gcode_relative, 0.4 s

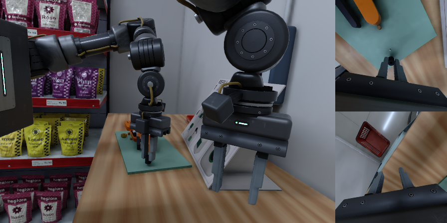R 619 -111 116, 0 0 -100, -86 51 0, 42. L 468 160 41, 0 0 -100, 84 -55 0, 17. Base. Camera 503 -383 281, 2 98 -19, 100 -1 7

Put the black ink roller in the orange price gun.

T2 G91 G1 X-11.6 Y45.1 Z36.1 A0.0 B0.0 C0.0 S13.6
